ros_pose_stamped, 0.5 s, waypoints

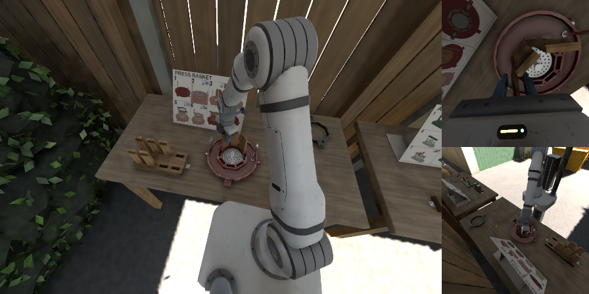R 487 252 115, 1 0 -100, -68 -73 -1, 32. Base. Camera -7 166 784, 54 12 -83, 22 -98 0
pose: {position: {x: 0.4865, y: 0.2522, z: 0.1151}, orientation: {x: -0.931, y: 0.366, z: -0.002, w: 0.003}}
gripper: {position: 0.0315}
base: {forward: 0.0000, left: 0.0000, turn_left: 0.000}

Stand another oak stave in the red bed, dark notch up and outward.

pose: {position: {x: 0.4820, y: 0.2625, z: 0.1957}, orientation: {x: -0.926, y: 0.378, z: -0.002, w: 0.003}}
